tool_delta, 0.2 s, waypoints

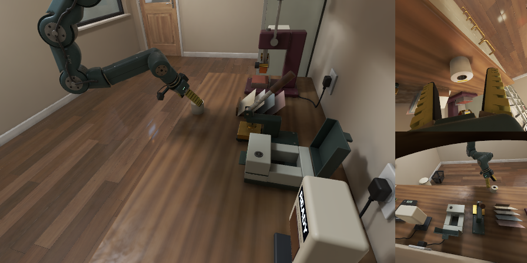R -52 441 837, 43 82 37, -66 0 76, 92. Base. Camera 514, -4 59 80, 100 6 0

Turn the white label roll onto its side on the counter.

R500500523500500500500 B500500500
